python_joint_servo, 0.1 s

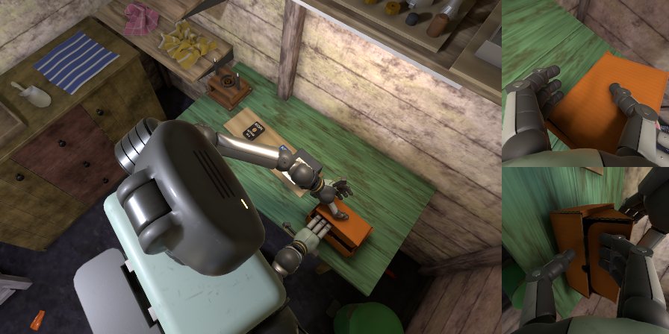R joints -17 15 -48 103 37 -25 4, 425 -39 85, 80 16 -58, 56 11 82, 35, tips 0 -25 145, 23 28 146, 0 28 146, -23 28 146. L joints 24 27 -57 86 -21 -18 143, 554 -29 107, 46 -64 -61, -67 -71 23, 76, tips 0 48 145, 23 -46 147, 0 -46 147, -23 -43 147. Torso joints 909. Base. Camera 83 -133 1212, 22 35 -91, 83 -56 -1
right.servo_j([-0.300, 0.263, -0.837, 1.789, 0.637, -0.442, 0.075])
right.gripper.move(0.035)
right.move_thumb(0.000, -0.025, 0.145)
right.move_index(0.023, 0.028, 0.146)
right.move_middle(0.000, 0.028, 0.146)
right.move_ring(-0.023, 0.028, 0.146)
left.servo_j([0.417, 0.476, -1.003, 1.502, -0.365, -0.312, 2.488])
left.gripper.move(0.076)
left.move_thumb(0.000, 0.048, 0.145)
left.move_index(0.023, -0.046, 0.147)
left.move_middle(0.000, -0.046, 0.147)
left.move_ring(-0.023, -0.043, 0.147)
torso.move(0.909)
base.move(0.000, 0.000, 0.000)

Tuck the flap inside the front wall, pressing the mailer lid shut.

right.servo_j([-0.303, 0.264, -0.837, 1.770, 0.631, -0.423, 0.088])
right.gripper.move(0.034)
right.move_index(0.023, 0.025, 0.147)
right.move_middle(0.000, 0.026, 0.147)
right.move_ring(-0.023, 0.027, 0.147)
left.servo_j([0.386, 0.477, -1.032, 1.515, -0.253, -0.323, 2.382])
left.move_thumb(0.000, 0.047, 0.145)
left.move_ring(-0.023, -0.044, 0.146)
